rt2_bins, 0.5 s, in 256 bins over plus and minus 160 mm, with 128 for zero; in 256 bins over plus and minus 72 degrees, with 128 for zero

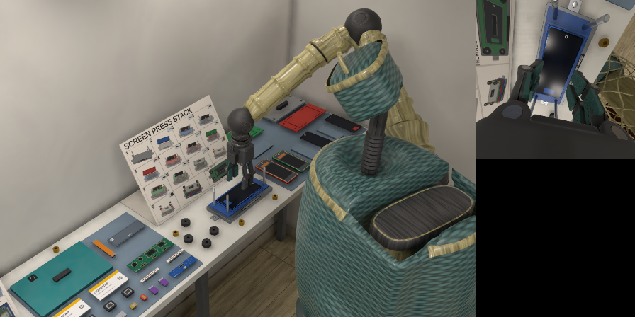R 580 35 93, 0 0 -100, -95 -31 0, 54. Base. Camera -717 855 1306, 68 -43 -59, -52 -85 1

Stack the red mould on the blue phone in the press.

0 162 70 157 128 128 128 24 128 128 128
